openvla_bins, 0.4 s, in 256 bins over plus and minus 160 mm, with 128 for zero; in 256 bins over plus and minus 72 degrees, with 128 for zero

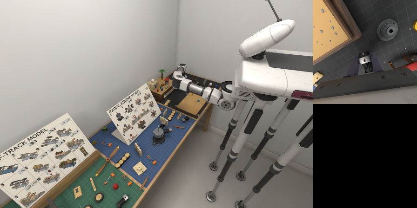R 254 -177 1610, 4 76 65, 80 -41 44, 33. Base. Camera 965, -3 -76 -65

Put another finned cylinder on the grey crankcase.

104 120 68 129 130 130 63 128 128 128
